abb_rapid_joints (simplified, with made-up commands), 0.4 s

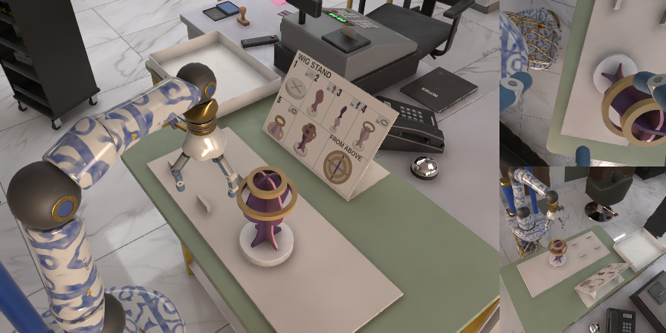R joints 6 -2 25 98 1 83 34, 396 116 317, 2 0 -100, 96 -26 2, 113, tips 0 -64 147, 56 32 147, -56 33 147. Torso joints 571. Base. Camera 76 -510 1045, 40 58 -71, 81 -58 -2
MoveAbsJ [6.3,-2.1,24.6,97.8,0.6,83.1,33.7], v10, fine, tool0;
g_MoveTo 113.0;
Set_thumb [0.0,-64.4,146.5];
Set_index [55.5,32.0,146.8];
Set_middle [-56.2,32.5,146.8];
Set_torso [570.6];
Set_base [0.0,0.0,0.0];

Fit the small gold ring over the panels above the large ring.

MoveAbsJ [5.7,-5.0,24.9,100.6,2.0,83.4,34.3], v60, fine, tool0;
g_MoveTo 113.2;
Set_thumb [0.0,-65.2,146.4];
Set_index [55.9,32.1,146.8];
Set_middle [-56.5,32.5,146.7];
Set_base [0.0,0.1,0.0];
